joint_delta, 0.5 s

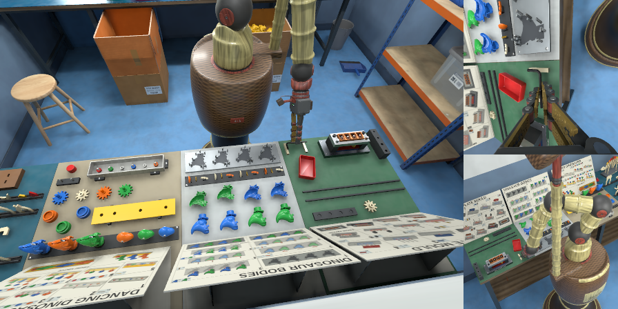R joints -57 -23 95 94 -96 25 61, 322 241 38, 50 0 -87, -87 1 -50, 5. Torso joints 280. Base. Camera 877 -134 800, -56 10 -83, 14 99 2

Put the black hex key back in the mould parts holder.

R509523500487475491513495 B500500500
